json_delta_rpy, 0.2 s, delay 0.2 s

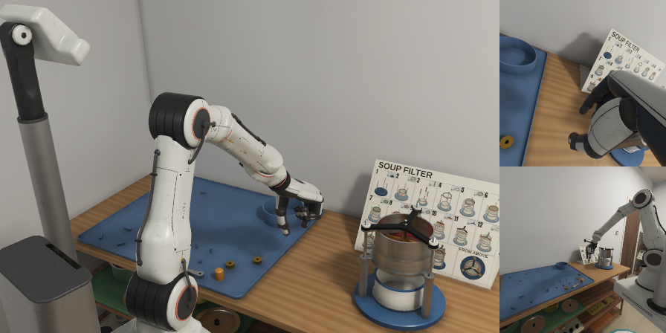R 636 139 169, 1 4 -100, 98 -18 0, 27, tips 22 31 176, 22 97 178, 9 61 104, -14 58 93, -30 56 84. Base. Camera -442 -795 1036, 63 65 -42, 71 -71 -4

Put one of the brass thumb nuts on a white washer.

{"arm": {"position": {"x": -14.8, "y": 28.8, "z": -23.2}, "rotation": {"roll": -1.0, "pitch": 0.0, "yaw": -1.9}, "grip": 0.18, "index": {"index_x": -0.9, "index_y": 0.1, "index_z": 0.0}, "middle": {"middle_x": 0.1, "middle_y": 0.8, "middle_z": -0.4}, "ring": {"ring_x": -0.9, "ring_y": -0.7, "ring_z": 0.2}}}
